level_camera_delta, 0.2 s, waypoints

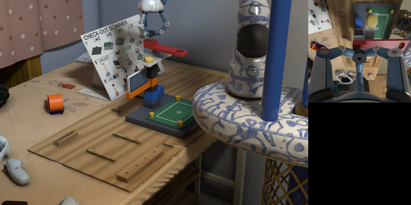R -17 507 1697, -1 100 -5, 44 -4 -90, 28, tips 0 -22 132, 19 10 132, -19 10 131. Base. Camera 829, 0 42 91, 100 1 0

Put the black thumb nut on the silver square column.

R500503500500500500485t500507496i491495495m509495496 B500500500
